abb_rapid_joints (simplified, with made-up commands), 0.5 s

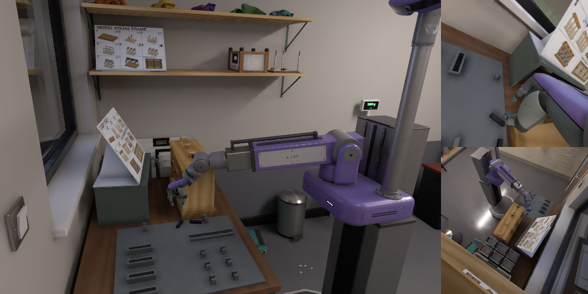R joints 16 82 75 -13 -48 22, 676 -202 127, -2 0 -100, 84 -54 -2, 10, tips 15 27 122, 15 68 123, 6 36 86, -8 31 78, -18 32 70. Torso joints 710. Base. Camera 821 924 757, -27 -91 -31, -96 28 3
MoveAbsJ [16.4,81.7,75.0,-13.3,-47.6,21.8], v10, fine, tool0;
g_MoveTo 10.1;
Set_thumb [15.3,27.1,122.1];
Set_index [15.3,67.8,122.7];
Set_middle [6.4,36.5,86.5];
Set_ring [-8.3,31.5,78.1];
Set_little [-18.1,32.3,70.2];
Set_torso [709.7];
Set_base [0.0,0.0,0.0];

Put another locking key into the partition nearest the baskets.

MoveAbsJ [16.1,74.7,82.0,-17.0,-40.5,27.8], v150, fine, tool0;
g_MoveTo 10.2;
Set_thumb [15.5,26.9,122.2];
Set_middle [6.4,36.6,86.6];
Set_ring [-8.3,31.3,77.7];
Set_little [-17.7,32.1,70.6];
